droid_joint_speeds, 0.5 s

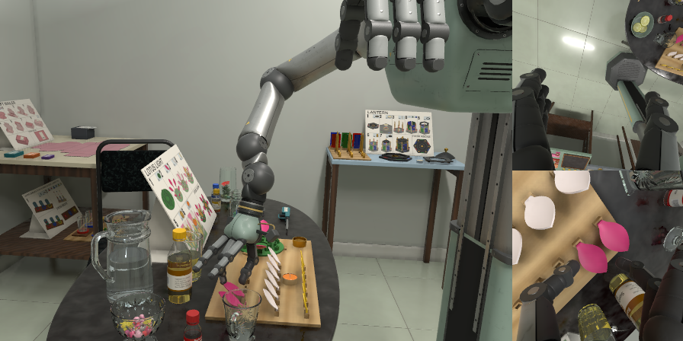R joints 57 40 -104 100 -33 -31 90, 450 -106 67, 24 26 -93, 70 62 35, 48, tips 0 -34 145, 23 100 131, 0 32 147, -23 102 129. L joints 4 133 5 124 -69 40 -138, 376 415 550, 0 0 -100, 0 -100 0, 126, tips 0 76 145, 23 -74 147, 0 -74 147, -23 -74 147. Torso joints 882. Base. Camera 537 823 530, -14 -97 -22, -99 13 3

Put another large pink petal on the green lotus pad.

[-0.06, -0.04, -0.02, -0.10, 0.08, 0.03, -0.08, 0.61, 0.000, 0.000, 0.000, 0.000, 0.000, 0.000, 0.000, 0.000, 0.000, 0.000, 0.000, 0.000, 0.00, 0.00, 0.00, 0.00, 0.00, 0.00, 0.00, 0.00, 0.000, 0.000, 0.000, 0.000, 0.000, 0.000, 0.000, 0.000, 0.000, 0.000, 0.000, 0.000, 0.000, 0.000, 0.000, 0.000]
